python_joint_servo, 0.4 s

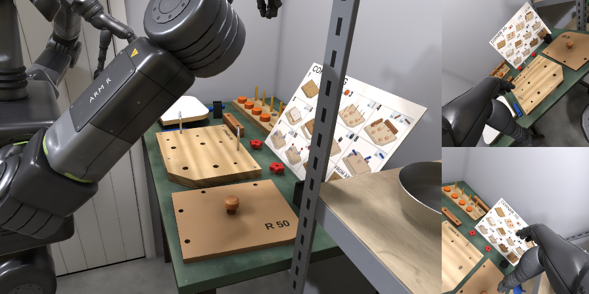R joints 141 18 -78 67 -90 106 -130, 492 -76 434, 0 0 -100, 100 0 0, 96, tips 15 -12 123, 21 106 124, 4 106 125, -13 107 122, -28 104 102. L joints 119 66 -47 128 112 -104 47, 300 230 284, 0 0 -100, -91 40 0, 96, tips 15 12 123, 21 -106 124, 4 -106 125, -13 -107 122, -28 -104 102. Torso joints 206. Base. Camera 102 -667 492, 44 77 -47, 87 -50 1
right.servo_j([2.463, 0.309, -1.356, 1.173, -1.563, 1.844, -2.263])
right.gripper.move(0.096)
right.move_thumb(0.015, -0.012, 0.123)
right.move_index(0.021, 0.106, 0.124)
right.move_middle(0.004, 0.106, 0.125)
right.move_ring(-0.013, 0.107, 0.122)
right.move_little(-0.028, 0.104, 0.102)
left.servo_j([2.070, 1.149, -0.824, 2.239, 1.949, -1.819, 0.818])
left.gripper.move(0.096)
left.move_thumb(0.015, 0.012, 0.123)
left.move_index(0.021, -0.106, 0.124)
left.move_middle(0.004, -0.106, 0.125)
left.move_ring(-0.013, -0.107, 0.122)
left.move_little(-0.028, -0.104, 0.102)
torso.move(0.206)
base.move(0.000, 0.000, 0.000)

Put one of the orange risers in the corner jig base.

right.servo_j([2.459, 0.312, -1.356, 1.178, -1.563, 1.842, -2.261])
left.servo_j([2.103, 1.060, -0.934, 2.171, 1.812, -1.841, 0.912])
torso.move(0.207)
